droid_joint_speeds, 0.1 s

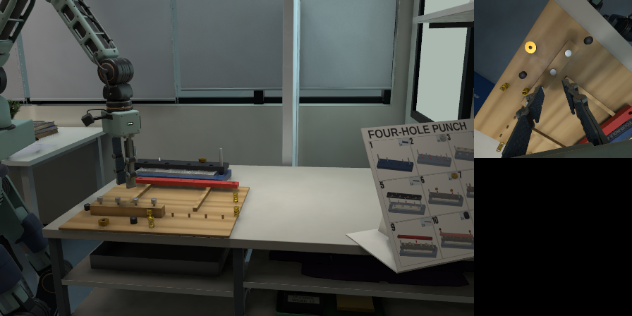R joints 21 35 -4 108 5 38 112, 460 -195 107, 0 0 -100, -64 77 0, 40. Torso joints 391. Base. Camera 684 -1317 439, 6 97 -25, 100 -7 -2

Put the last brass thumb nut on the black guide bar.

[0.48, 0.13, -0.02, 0.03, 0.04, -0.16, -0.53, 0.71, 0.000, 0.000, 0.000, 0.00]
